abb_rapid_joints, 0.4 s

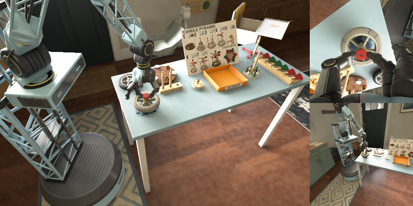R joints 23 35 42 130 -49 32 -119, 531 111 120, 0 -1 -100, -100 5 0, 27, tips 0 -26 176, 30 94 176, 0 24 178, -30 94 176. Torso joints 544. Base. Camera 696 -636 803, -11 70 -70, 99 13 -3
MoveAbsJ [22.6,35.5,42.3,130.2,-49.1,31.6,-119.0], vmax, fine, tool0;
g_MoveTo 26.9;
Set_thumb [0.0,-25.8,175.6];
Set_index [30.3,94.0,175.9];
Set_middle [0.0,24.4,177.9];
Set_ring [-30.3,94.0,175.9];
Set_torso [544.2];
Set_base [0.0,0.0,0.0];

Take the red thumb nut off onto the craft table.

MoveAbsJ [28.7,39.1,50.2,130.0,-55.6,36.4,-148.1], vmax, fine, tool0;
g_MoveTo 12.3;
Set_thumb [0.0,-7.8,168.6];
Set_middle [0.0,-3.6,166.8];
Set_ring [-30.3,94.1,175.8];
Set_base [0.3,0.0,0.0];
